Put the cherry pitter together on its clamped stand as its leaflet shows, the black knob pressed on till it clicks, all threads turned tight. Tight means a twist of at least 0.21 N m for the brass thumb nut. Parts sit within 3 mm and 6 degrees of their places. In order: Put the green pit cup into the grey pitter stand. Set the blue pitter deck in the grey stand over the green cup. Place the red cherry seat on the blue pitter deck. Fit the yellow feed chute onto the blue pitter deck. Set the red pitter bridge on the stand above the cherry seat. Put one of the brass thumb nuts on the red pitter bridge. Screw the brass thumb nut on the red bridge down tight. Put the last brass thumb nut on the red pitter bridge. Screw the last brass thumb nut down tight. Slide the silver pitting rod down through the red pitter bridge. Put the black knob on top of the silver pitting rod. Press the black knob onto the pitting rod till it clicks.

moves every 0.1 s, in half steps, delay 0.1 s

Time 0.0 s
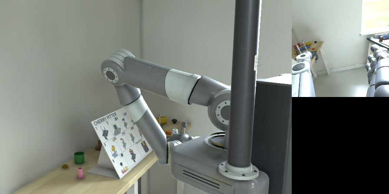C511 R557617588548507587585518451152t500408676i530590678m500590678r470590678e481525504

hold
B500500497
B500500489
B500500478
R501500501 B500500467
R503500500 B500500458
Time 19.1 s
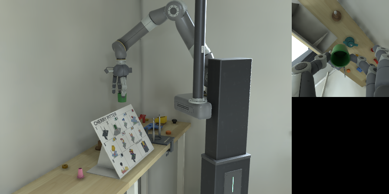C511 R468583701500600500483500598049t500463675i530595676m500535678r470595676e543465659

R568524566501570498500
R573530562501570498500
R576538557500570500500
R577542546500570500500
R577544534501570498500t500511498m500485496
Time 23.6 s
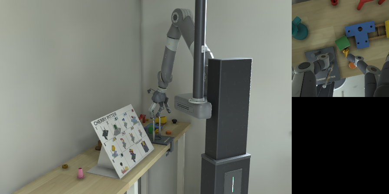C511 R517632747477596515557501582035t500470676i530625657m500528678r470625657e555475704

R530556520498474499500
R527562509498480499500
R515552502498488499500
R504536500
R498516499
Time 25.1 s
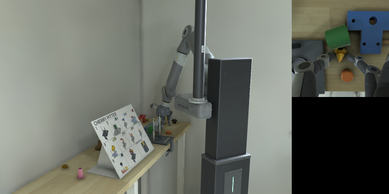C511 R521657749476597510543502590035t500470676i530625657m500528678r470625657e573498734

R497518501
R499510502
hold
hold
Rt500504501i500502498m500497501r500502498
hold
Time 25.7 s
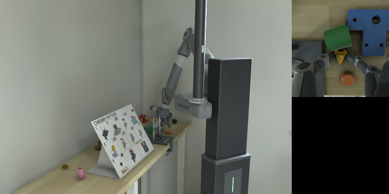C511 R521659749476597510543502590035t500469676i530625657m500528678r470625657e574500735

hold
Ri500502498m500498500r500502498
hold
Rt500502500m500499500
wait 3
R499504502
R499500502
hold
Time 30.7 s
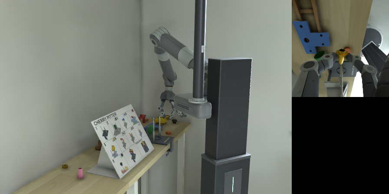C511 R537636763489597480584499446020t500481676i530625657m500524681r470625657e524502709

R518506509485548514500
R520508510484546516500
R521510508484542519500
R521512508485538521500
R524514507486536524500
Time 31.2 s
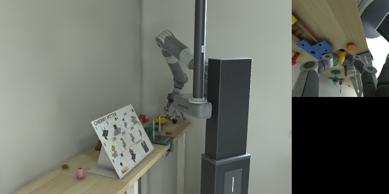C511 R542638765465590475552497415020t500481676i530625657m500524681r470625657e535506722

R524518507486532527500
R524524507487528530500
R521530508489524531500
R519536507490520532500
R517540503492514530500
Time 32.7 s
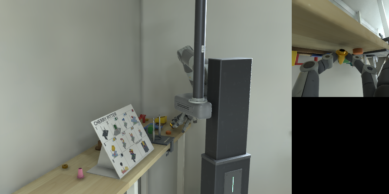C511 R549655768423560479523495403020t500481676i530625657m500524681r470625657e566530746

R500510500
R500506500
hold
hold
R500504500
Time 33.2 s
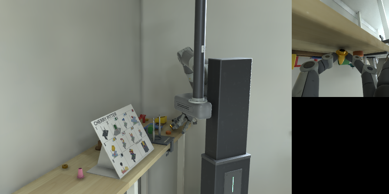C511 R549657768423560479523495403020t500481676i530625657m500524681r470625657e566531747

R500506500
hold
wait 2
Rt500499500i500501499m500498500r500501499
R501498498t500499500i500501500m500499500r500501500
R500498496t500499500m500502500
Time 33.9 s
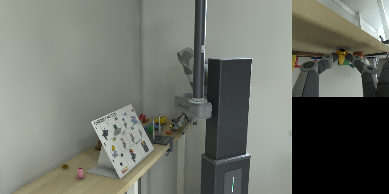C511 R549657768423560479523495403021t500480676i530625657m500524682r470625657e566532747

R500500496t500498500m500503500
Rt500496500m500505500r500501499
Rt500492500m500506499
Rt500491500m500505498
Ri500499501m500502497
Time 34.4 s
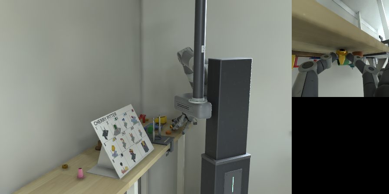C511 R550657768423560479523495403031t500475676i530625656m500529681r470623658e566531747

Rm500500498
Rm500499499
Rm500499499
hold
R501498498501500498500r500502498
R499498497502500492500m500499500
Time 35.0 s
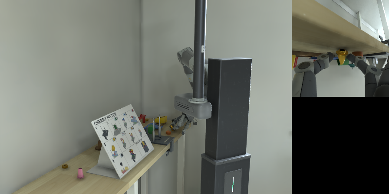C511 R550657768423560479523496403036t500469676i530624657m500529678r470623659e566531746

R498498499504500486500
R496496500505500480500e443478478
R494496499506500474500r500503497
R493498496508500467500
R495498497509500466500
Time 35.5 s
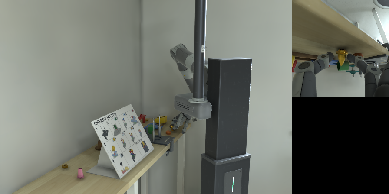C511 R549657767438576483522496402036t500469676i530624657m500528678r470623659e550524739

R495498497509498466500
R495496497509498466500
R495496497509500466500
R494498499509500466500
R492500498509498466500
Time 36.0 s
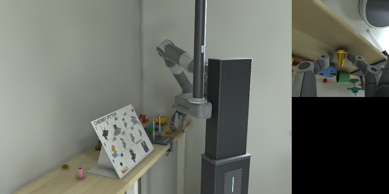C511 R548657767465593490521498402036t500469676i530624657m500528678r470622659e528519724

R493500496509500466500
R493500496509500466500
R493500496509498466500
R495500497509498466500
R495500497509500466500
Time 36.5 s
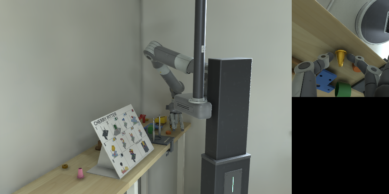C511 R547656766497600498522499402036t500469676i530624657m500528678r470622659e509523704

R493502496508500467500
R492502498508500470500
R496502500508498475500
R498502499506498482500
R498502499503500488500
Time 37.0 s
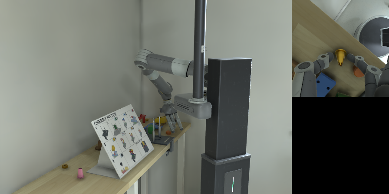C511 R546657766522597505522500402036t500469676i530624657m500528678r470622659e498534688

R500500500
hold
hold
Rt500504500i500502498m500496500r500502498
Rt500506500m500497501
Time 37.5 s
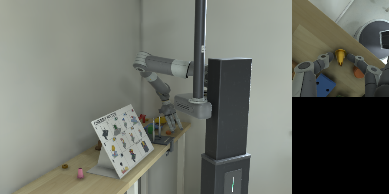C511 R546657766525597506522500402035t500470676i530625657m500528678r470622659e497536686

Rm500497501
Rt500506500m500497501r500502498
Rt500506500
Rt500504500m500497501
Rm500497501r500502498
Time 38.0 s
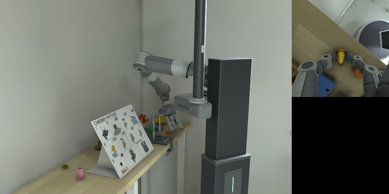C511 R546657766525597505522500402022t500478676i530626655m500524679r470620661e497536686

Rm500496500
Rt500502499m500495499
Rt500503499m500495499r500502498
Rt500504499
hold
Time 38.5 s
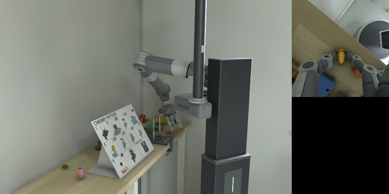C511 R546657766525597505522500402020t500479676i530626655m500522680r470618663e497535686

R500498500t500505498r500502498
R500486500
R501472498
R499458497501496498500
R497450498500488496500
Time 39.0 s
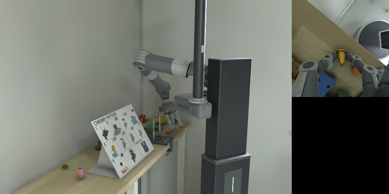C511 R546651766525597506523500403019t500480675i530626655m500523680r470616665e497531684

R490450497501472494500
R486456492501456491500
R480466490504444489500
R477476488507440488500e496468440
R473480486507442488500
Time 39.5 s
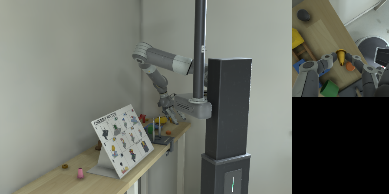C511 R542640764527594521562499422019t500480675i530626655m500523680r470616665e497520671

R471482485509442489500
R468482483513442489500
R466482482512448491500
R473486484509462493500
R480492490507474497500
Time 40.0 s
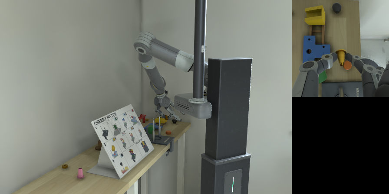C511 R533635760520589542592498461019t500480675i530626655m500523680r470616665e502506662

R484496492505480499500
R485494494503482499500
R489494491501482498500e511484497
R483494490503476499500e473536440
R470492487504468500500e455568408
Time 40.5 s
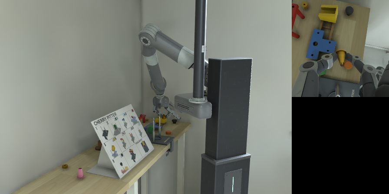C511 R529634758512587548598497481019t500480675i530626655m500523680r470616665e505501659

R463488487504462500500e461574409
R462488489503454499500e474558431
R459488487498446499500e486536457
R455490485495444497500e497512486
R454496484493442496500e501494510
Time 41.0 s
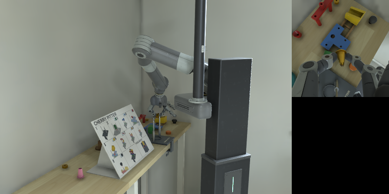C511 R517630754490587549596496526019t500480675i530626655m500523680r470615665e499513644

R454498487487442495500e505480531
R458500489483446490500e512470547
R458504492480450486500e514466555
R460508493476454481500e511476556
R462510494477458477500e504494544
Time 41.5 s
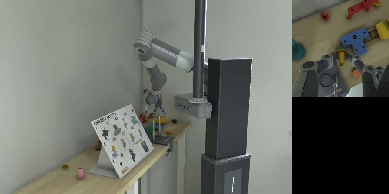C511 R504631750481595525571495571019t500480675i530626655m500523681r470615665e501507655

R465512496477462472500e496514535
R467516497476466470500e485532529
R470518499480470467500
R472522497482472464500
R473524495484472465500
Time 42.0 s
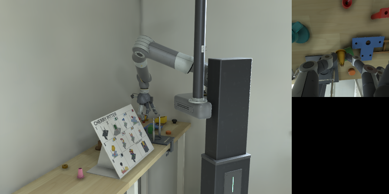C511 R496636748507600503543494590019t500480675i530626655m500523681r470615665e497517662

R473530495487474464500
R476538497488478465500
R482546499491482472500
R488552497497488482500
R496548500498494492500
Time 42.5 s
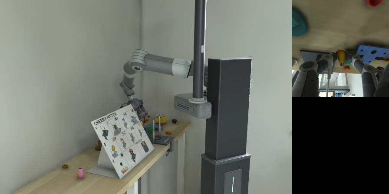C511 R490647747535594498523494597019t500480675i530626655m500523681r470615665e492535666

R498540499
R500526500e497522501
R500510500
hold
hold
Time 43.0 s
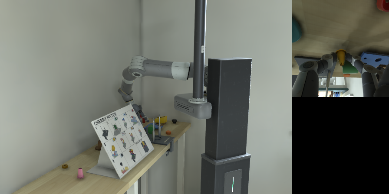C511 R490653747536593497522494597019t500480675i530626655m500523681r470615665e492540667

R502500501
hold
hold
R502510497504500500500
R502518497509500501500
R500518496506500501500
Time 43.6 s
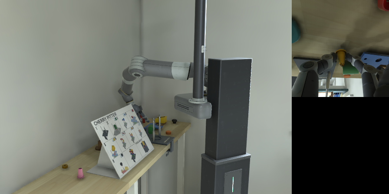C511 R491655747536593499522492597019t500480675i530626655m500523681r470615665e492541666

R500514500
hold
hold
Rt500498501r500503498
hold
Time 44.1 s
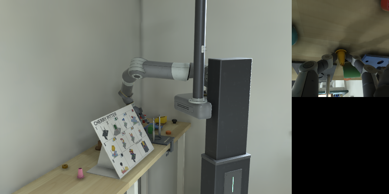C511 R490657747535594501522490597020t500480675i530626655m500523681r470616665e491543665

Rm500496499r500502499
Rt500501500m500499500r500499501
R500500500t500501499m500502500
Rt500500499m500503500
Rt500498499m500504500
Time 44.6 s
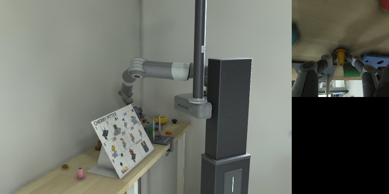C511 R490657747535594501522491597022t500479676i530626655m500523681r470617664e491542665

Rt500496500m500505500
Rt500488500i500499501m500509498r500504497
Rt500490500m500506498r500506495
Rt500493500m500503498r500506494
Ri500499501r500505495
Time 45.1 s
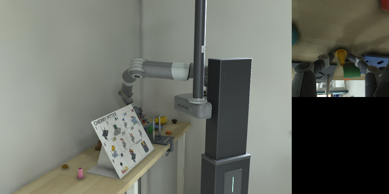C511 R490657747535594501522491597040t500469675i530626656m500532679r470620661e491542665

Rr500504496
R502496501t500495501m500504500r500503497
R502480501502500501500t500487500m500512500r500503497
R500462500t500485500m500514500
R502452501501504503500t500488500r500503497
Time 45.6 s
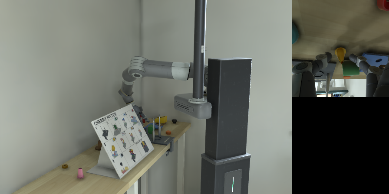C511 R490653747534594502522490597058t500459676i530625657m500540678r470617663e491539664

R505450503499510506500r500504497
R510454506499522509500
R515458506499534509500
R520468510499548506500r500505496e506486525
R522476513495558504500r500505496e505500538
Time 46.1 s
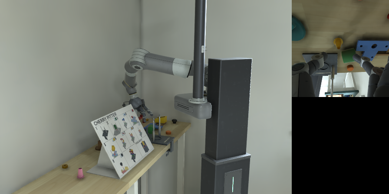C511 R493641748527596494548492587070t500453676i530625657m500546678r470621661e493530667

R527484516493560500500r500504496e507506551
R527490516490560497500e509512559
R526496518485558494500r500503497e515514572
R525498517482554494500e518518578
R526502518480552495500
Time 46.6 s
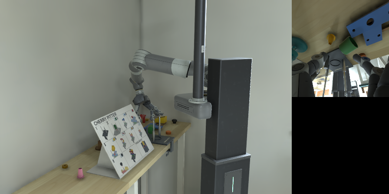C511 R500638752520593470588497548070t500453676i530625657m500546678r470622660e497533684

R526504518477550496500
R525508517476548497500
R523512516476546497500
R522518513477540500500
R519522511478534501500
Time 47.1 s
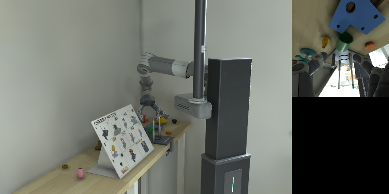C511 R507641756503583445600499505070t500453676i530625657m500546678r470623659e506539706

R514522508485524502500
R509520505490516501500
R503510502
R502504501499502502500
R500500500
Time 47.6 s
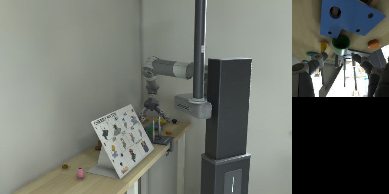C511 R508645758494578437600500491070t500453676i530625657m500546678r470623659e512544714

hold
hold
Re504492505
Re516474516
Re525462524
Re528460524
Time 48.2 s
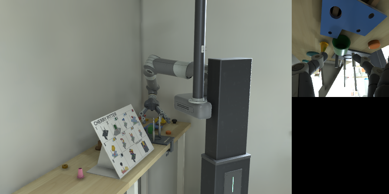C511 R509645758494578437600500491070t500453676i530625657m500546678r470623659e515539717

Re528466524
Re529468522
Re531470523
Re534472525
Re535474523
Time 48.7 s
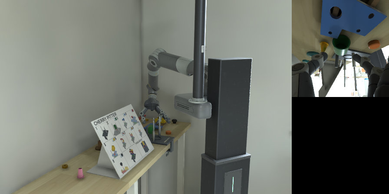C511 R509645758494578437600500491070t500453676i530625657m500546678r470623659e523530724

Re535478523
Re537480524
Re537484524
Re527488516
hold
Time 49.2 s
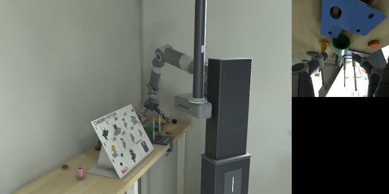C511 R509645758494578438600500491070t500453676i530625657m500546678r470623659e533525730

hold
R500514500
R501528503
R501538503498500499500
R501540503
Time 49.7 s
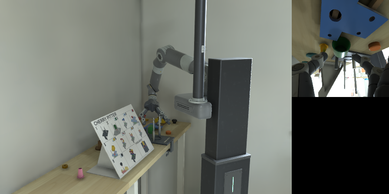C511 R509649758494578437600500491070t500453676i530625657m500546678r470623659e533530731

R502538501
R501528498
R500514500
R500504500
hold
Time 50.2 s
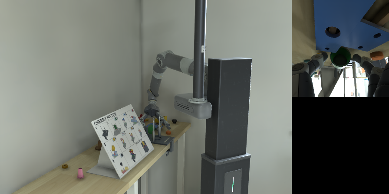C511 R509656758495577437600500491070t500453676i530625657m500546678r470623659e533535733

hold
Rt500508500m500492500r500502498
Rt500512500m500488500
Rt500512500m500488500
Rt500502500m500498500
Rt500505499i500497503m500493498r500501499
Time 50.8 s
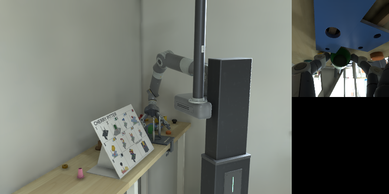C511 R509656758495578437600500491051t500462676i530625657m500536679r470622660e533535732

Rt500508498i500493506m500485496r500498502
Rt500512497i500493506m500481495r500494505
Ri500492506m500483496r500492506
Rt500513497i500492506m500482496r500491506
Ri500492506r500493505
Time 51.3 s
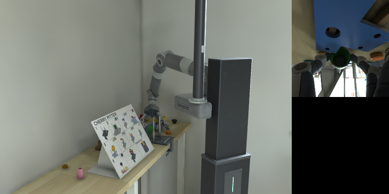C511 R509656758495578437600500491049t500463676i530617664m500534678r470614666e533535732

Ri500492505r500492505
Ri500492505r500492505
Ri500492505
R500490500i500492505r500495503
R500472500i500493504r500496502
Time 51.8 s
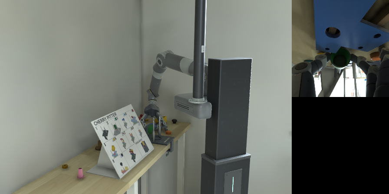C511 R509656758495577437600500491048t500463676i530605672m500534678r470604672e533534732

R501454498503496499500
R500440496507492500500
R500438488516484500500i500498501r500497501
R499444483526474499500
R498452480532466501500
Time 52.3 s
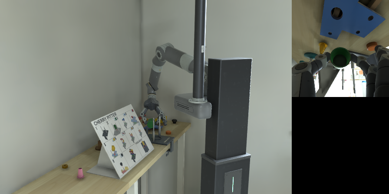C511 R509643757500583445600501500048t500463676i530599675m500534678r470598675e529515723

R496458479533464503500i500498500r500497501
R495464481534462506500
R494466483533462508500
R490468485533462511500i500498501
R486470492532460512500
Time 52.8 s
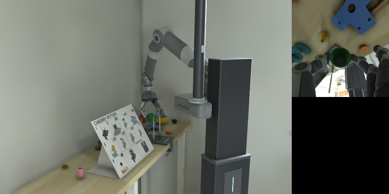C511 R508632752508597476594501535048t500463676i530596675m500534678r470595676e528492703

R483468497529456515500
R480468502527454516500
R482468503525452520500
R489468503521450519500
R503468499517450519500
